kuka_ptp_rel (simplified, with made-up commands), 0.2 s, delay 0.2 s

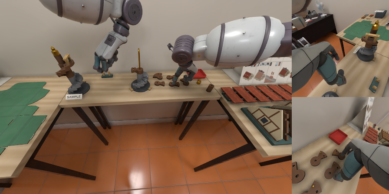R joints 142 48 -114 113 -111 93 -37, 745 -259 36, 12 14 -98, 26 -96 -11, 51, tips 22 9 153, 22 107 155, 9 55 93. L joints 156 23 -122 92 119 -107 -145, 720 156 164, 24 24 -94, 86 -49 10, 26, tips 24 -26 133, 25 -90 135, 9 -54 93. Torso joints 286. Base. Camera 255 -5 435, 68 -4 -73, -6 -100 0

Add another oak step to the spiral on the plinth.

R: PTP_REL {A1 1.08, A2 1.00, A3 -0.78, A4 2.92, A5 0.26, A6 0.50, A7 1.67}
R: GRIP(50.9)
L: PTP_REL {A1 0.14, A2 -0.01, A3 0.07, A4 -0.02, A5 0.06, A6 -0.12, A7 0.00}
L: GRIP(25.7)
SET_torso({t1 -1.5})
